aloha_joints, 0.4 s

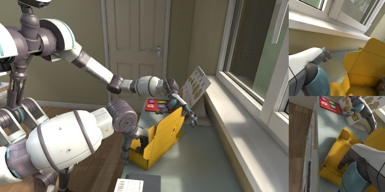R joints 70 44 -49 105 70 -74 -20, 678 -152 843, -6 -12 -99, 42 90 -14, 52, tips 22 12 153, 22 108 154, 7 60 106. L joints 60 31 -26 82 90 -62 11, 798 111 885, -27 -78 -57, -94 33 0, 119, tips 22 42 132, 30 -157 132, 6 -159 133. Torso joints 450. Base. Camera 858 -681 1346, -24 89 -39, 96 27 1
[1.049, 0.541, -0.448, 1.436, 1.565, -1.076, 0.190, 1.00, 0.022, 0.042, 0.132, 0.030, -0.157, 0.132, 0.006, -0.159, 0.133, 1.215, 0.773, -0.848, 1.833, 1.223, -1.300, -0.341, 0.44, 0.022, 0.012, 0.153, 0.022, 0.108, 0.154, 0.007, 0.060, 0.106, 0.450, 0.000, 0.000, 0.000]

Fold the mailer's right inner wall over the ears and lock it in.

[1.021, 0.514, -0.458, 1.417, 1.548, -1.046, 0.159, 1.00, 0.022, 0.040, 0.134, 0.030, -0.155, 0.134, 0.006, -0.156, 0.134, 1.169, 0.789, -0.832, 1.830, 1.232, -1.234, -0.377, 0.40, 0.022, 0.012, 0.153, 0.022, 0.104, 0.154, 0.009, 0.055, 0.096, 0.450, 0.000, 0.000, 0.000]
